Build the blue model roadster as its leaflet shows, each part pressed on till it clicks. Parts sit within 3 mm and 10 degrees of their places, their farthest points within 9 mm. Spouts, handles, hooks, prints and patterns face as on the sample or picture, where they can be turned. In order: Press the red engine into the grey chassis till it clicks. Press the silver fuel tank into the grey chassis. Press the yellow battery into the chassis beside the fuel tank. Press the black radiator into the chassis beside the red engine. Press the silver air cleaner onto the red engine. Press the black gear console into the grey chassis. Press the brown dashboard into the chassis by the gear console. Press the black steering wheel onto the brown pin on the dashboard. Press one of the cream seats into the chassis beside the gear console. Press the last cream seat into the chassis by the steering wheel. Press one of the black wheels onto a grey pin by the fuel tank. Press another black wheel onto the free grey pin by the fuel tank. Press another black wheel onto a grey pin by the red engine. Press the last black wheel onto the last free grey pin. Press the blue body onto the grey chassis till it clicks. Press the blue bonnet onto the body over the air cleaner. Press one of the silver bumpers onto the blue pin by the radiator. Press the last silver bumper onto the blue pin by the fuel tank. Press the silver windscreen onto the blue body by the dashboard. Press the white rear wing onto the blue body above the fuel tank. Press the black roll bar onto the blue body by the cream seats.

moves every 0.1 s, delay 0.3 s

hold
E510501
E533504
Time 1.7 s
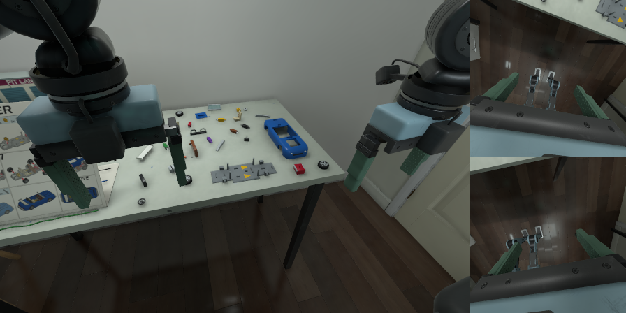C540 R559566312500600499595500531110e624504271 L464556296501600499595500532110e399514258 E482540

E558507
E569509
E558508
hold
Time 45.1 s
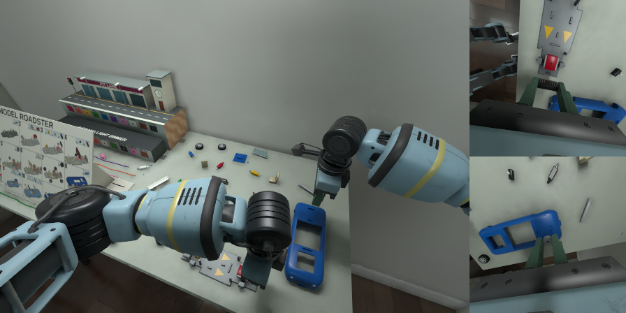C542 R554623336500600500537500593018e610568283 L510633294500600500537500593037e434580296 E500542

L500504500
L500501500
hold
hold
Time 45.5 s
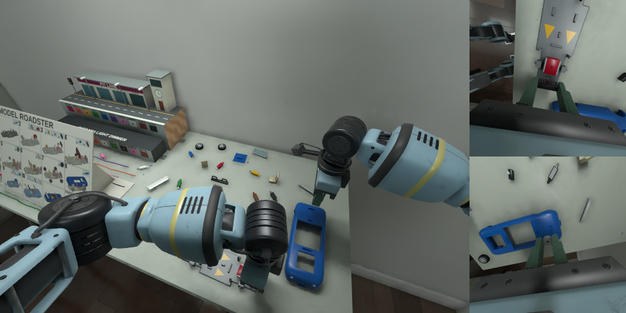C542 R554623336500600500537500593018e610568283 L510638293500600500537500593037e434582295 E500542

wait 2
L500503500
L501506501500500501500
L501509500
L500510500
L500511500
L500511500
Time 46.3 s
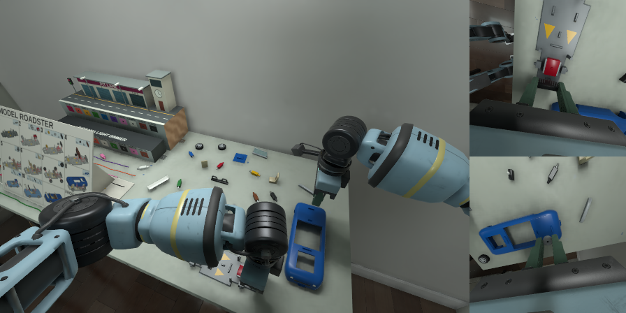C542 R554623336500600500537500593018e610568283 L510639294499600500537500593037e434583294 E500542

L500509500
L500508500499500500500
L500509500
hold
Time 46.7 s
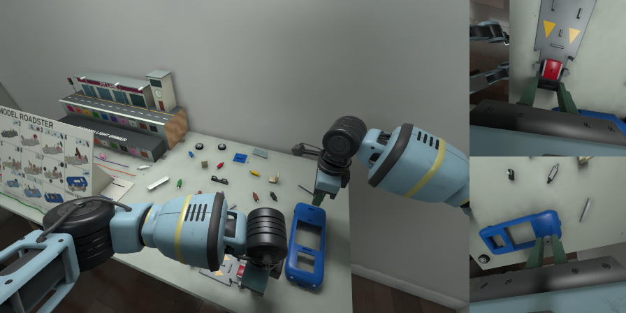C542 R554623336500600500537500593018e610568283 L510643294499600500537500593037e434584294 E500542

hold
hold
L500505500
L500502500500500501510
L500501500500500501509
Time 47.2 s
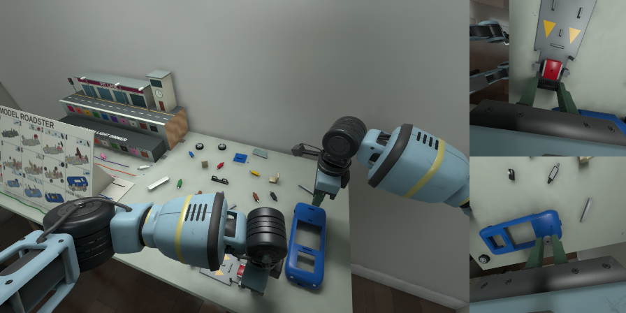C542 R554623336500600500537500593018e610568284 L510643294499600500537500593037e434584294 E500542

hold
hold
hold
hold
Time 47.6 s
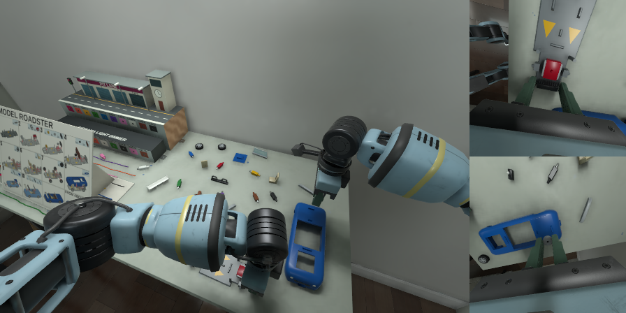C542 R554623336500600500537500593018e610568283 L510643294499600500537501593046e434584294 E500542

L500499500
L500496500
L500491500
L498484501
L495478504
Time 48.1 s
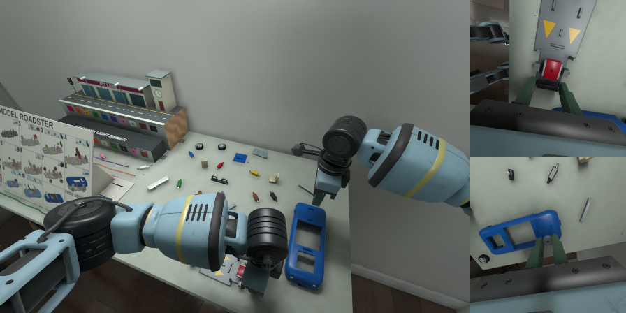C542 R554623336500600500537500593018e610568283 L510643294499600500537501593046e435584294 E500542

L488474510
R499500499 L480475517
R494501496 L470479526
R488502490 L461486532
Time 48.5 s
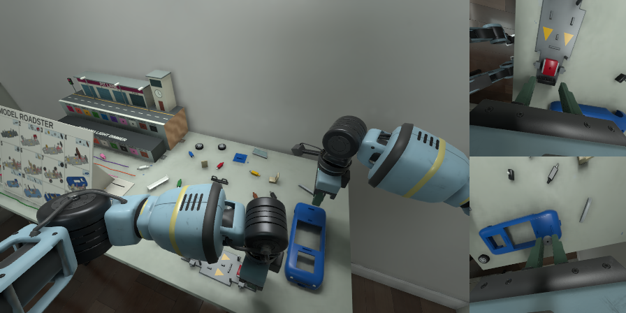C542 R554623336500600500537500593018e610568283 L508634296499600500537501593046e432580296 E500542

R476503482 L457492536500500499500
R466504474 L456495537
R458506467 L455496538
R453508462 L455496537
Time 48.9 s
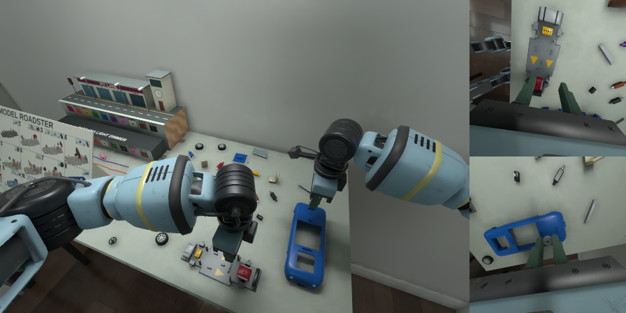C542 R550624333500600500537500593018e610569283 L494627307499600500537501593046e421575297 E500542

R450508461 L459497535
R450509460e470512512 L464497530
R452511462 L475498520
R455513465500500500500 L487499511
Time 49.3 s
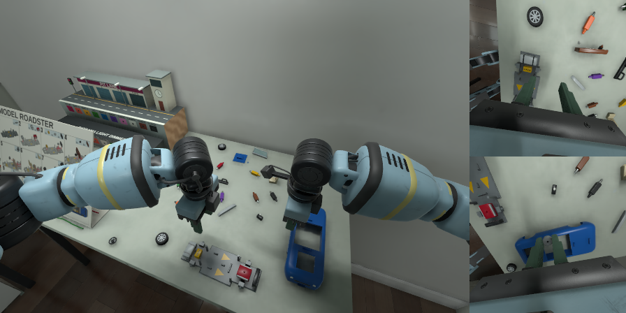C542 R528626316500600500537500593018e600575288 L473625325500600500537500593046e403569293 E500542

R463515470 L496500504
R472515478 L499500501
R483512487
R492509494
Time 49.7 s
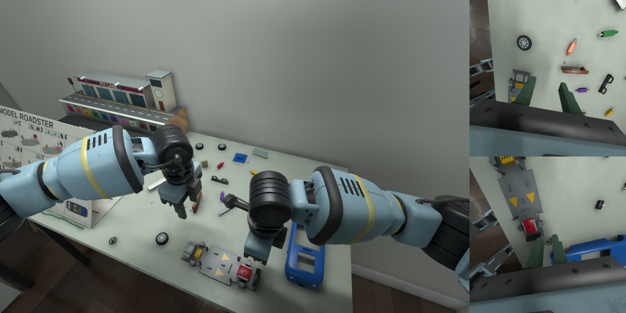C542 R510631302500600500537500593018e588580291 L465625331500600500537500593046e400568292 E500542

R497506498
hold
R501501500
hold
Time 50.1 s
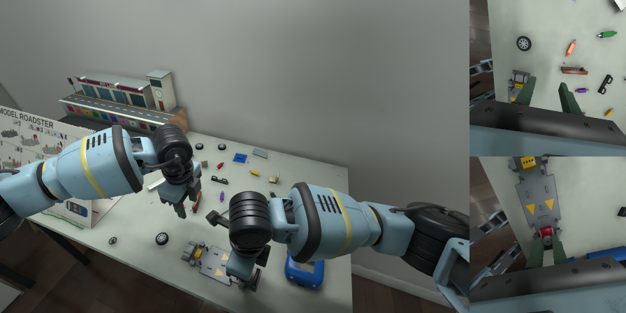C542 R504636296500600500537500593018e581585291 L465625331500600500537500593046e400568292 E500542

hold
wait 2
R499502500
R499504500
R499506500499500499500
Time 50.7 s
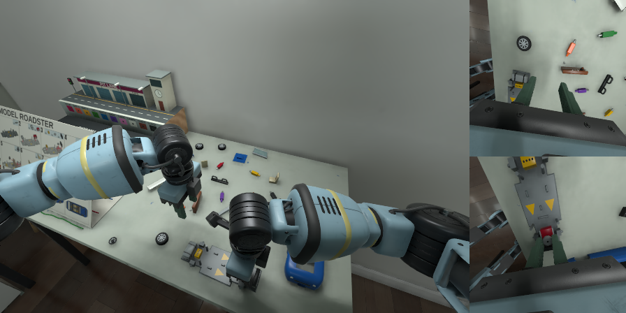C542 R504636296500600500537500593018e581585291 L465625331500600500537500593046e400568292 E500542

R500506500
R500508500
R500509500
R500508500
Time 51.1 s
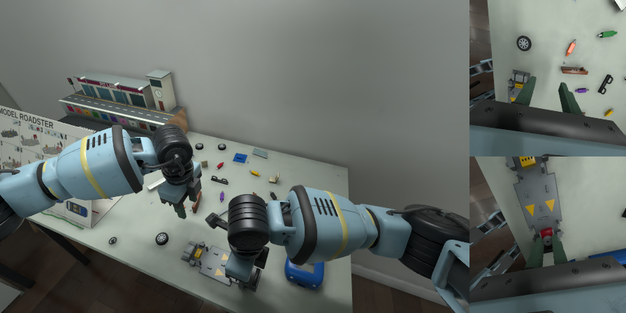C542 R504638296501600499537501593018e580586291 L465625331500600500537500593046e400568292 E500542

R500509500
hold
hold
hold
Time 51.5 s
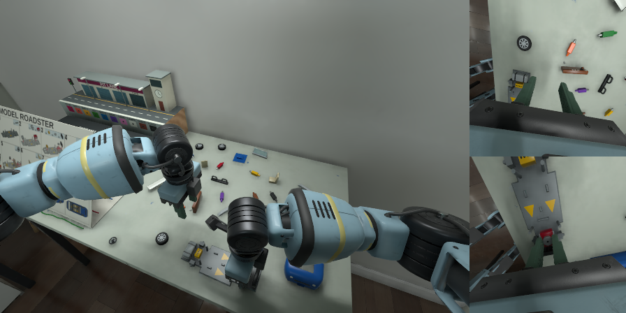C542 R504640297501600499537500593018e580587291 L465625331500600500537500593046e400568292 E500542

hold
R500505500 L501501508500498499534
R500501500500500500510 L502504517500496499500
R500500500500500500509 L503508529500493500500
L505509537500490500500
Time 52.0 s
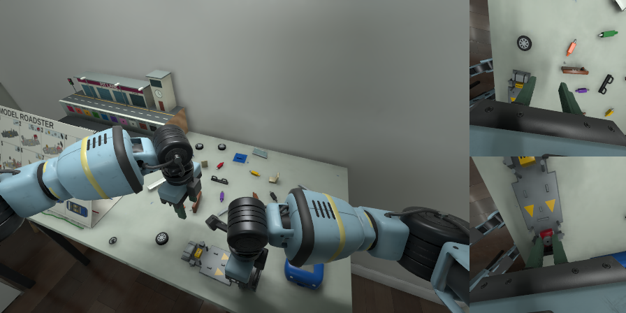C542 R504640297501600499537500593018e580587291 L465625332500600500536500593046e400568292 E500542

L504508532500491500500
R500499500 L503506522500494500500
R500495500 L501503511501497500500
R500490501500501500497
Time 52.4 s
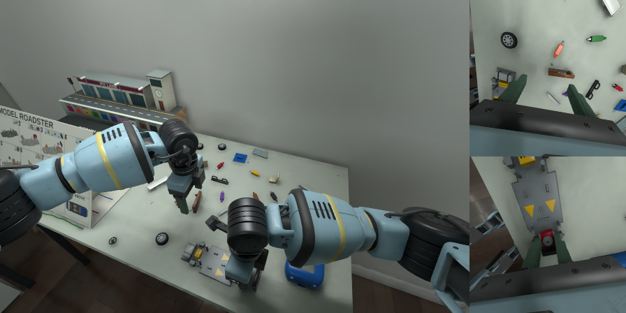C542 R504640296501600499537500593027e580587290 L467628343500600500526500596080e407569295 E500542

R502485507500502500500
R505482515500504500500
R510483529500507500500
R514487541500511501500
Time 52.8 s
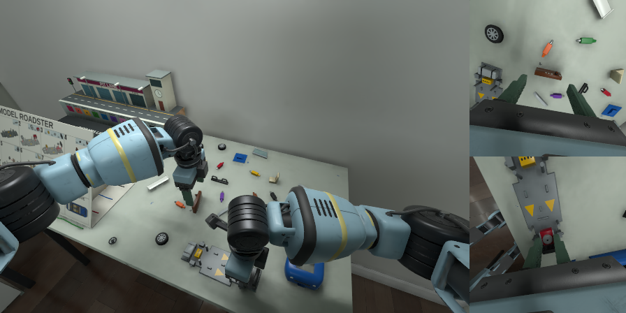C542 R504637297501600499538500593024e580585291 L467629349500600500521500598080e411569296 E500542

R518493551500514501500e508487504
R520499556500515500500e504488504
R519502555501514500500e499491504
R516503548501512501500
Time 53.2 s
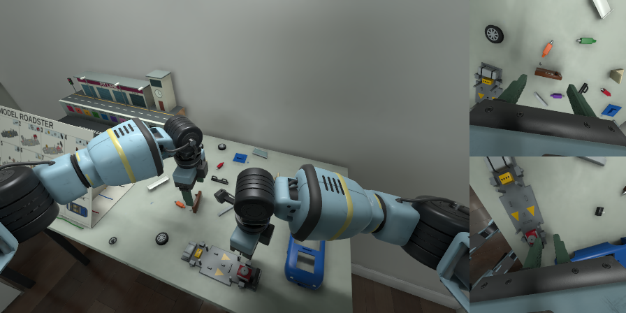C542 R509631312500600499550501587024e583579293 L467629348500600500521500598080e411569296 E500542

R511503533501508500500
R505502517501505500500
R501501506 L500500500
R500500501500500500500
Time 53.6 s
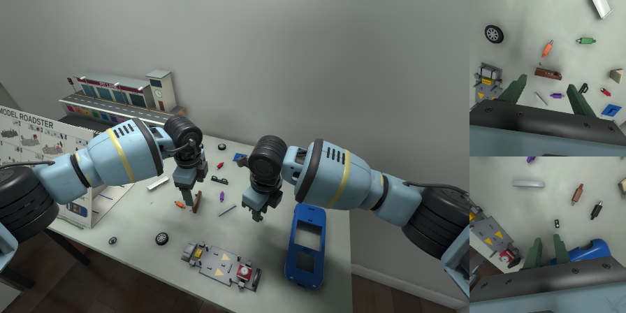C542 R517632334500600500566500575024e582576294 L467629348500600500521500598080e411569296 E500542

hold
hold
hold
R500506500 L500505501
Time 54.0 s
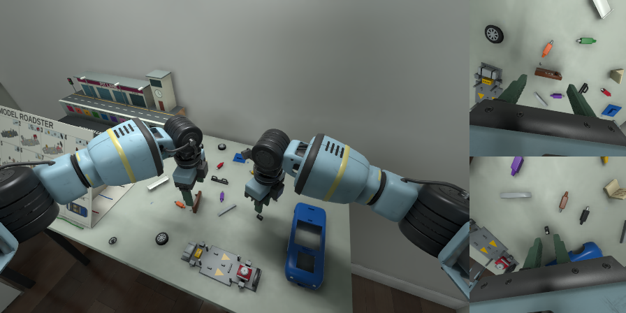C542 R517632337500600500568500574024e582576295 L467629349500600500521500598080e411569296 E500542

R500512499 L500511501
R499518499 L500518501499500500500
R499521500500501500500 L500522501
R500521500 L500522501
R500519499 L500519500
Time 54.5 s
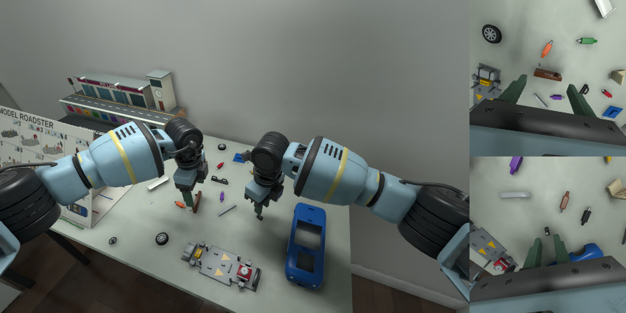C542 R517635336500600500568500574024e581579294 L467633349500600500521500598080e413571296 E500542

R500513500 L500513500
R500508500 L500507500
L500503500
hold
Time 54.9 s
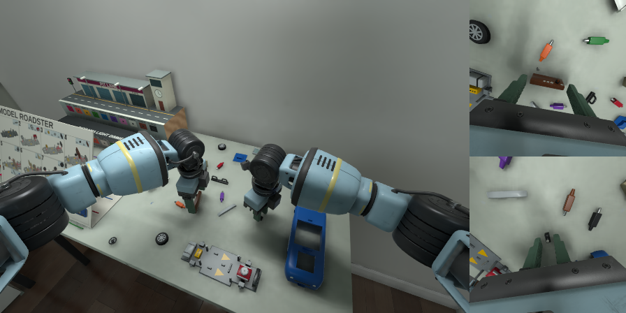C542 R517644336500600500568500573024e580582292 L467641349500600499521501598080e414574295 E500542

R500500500
R500500500500500500476 L500500500500500499460
L500500500500500500460
L500500500500500500460
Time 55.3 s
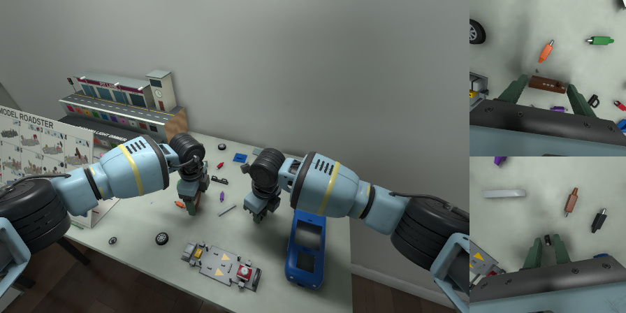C542 R517645336500600500568500573024e580583292 L467643349500600500521500598080e414575295 E500542

L501500500500500500460
L500500500500500500490
L500500500500500500490
L500500500500500500490
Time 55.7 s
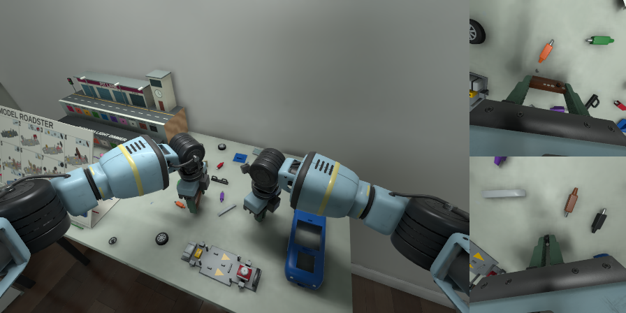C542 R517645336500600500568500573009e580583292 L467643349501600500521500598064e414575295 E500542

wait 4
R500496500
R499490499
R496481495500498500500 L499496499
R492475489500496500500 L499489498
R486473480500494499500e499488505 L499478496500502500500
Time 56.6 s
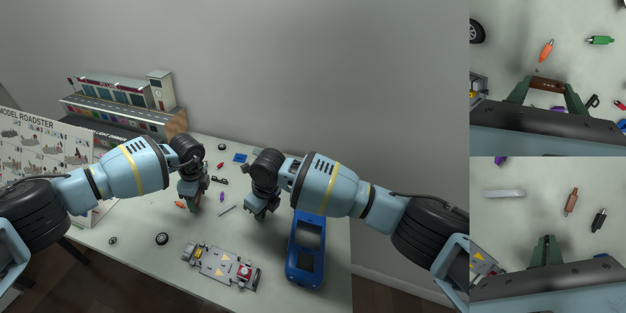C542 R517644336500600500568500573009e580582293 L467643349501600500521500598064e414575295 E500542

R479475471499492499500 L498467492500504500500
R472484462499489500500 L496455486500506500500
R467495457500487500500 L495449481500507500500
R466503456500486500500 L494448480500507501500
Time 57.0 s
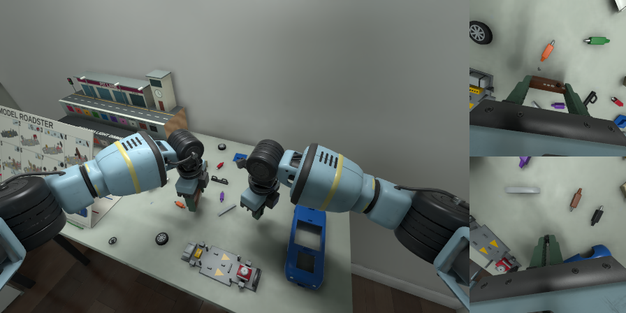C542 R512633330501600500563500578009e580578294 L467636348501600500523500597064e410571295 E500542

R468508459500487500500 L495453482500507501500
R474514466500489500500 L497468488500505500500
R481516476500492500500 L498483494499503500500
R489516486499496501500 L500494498
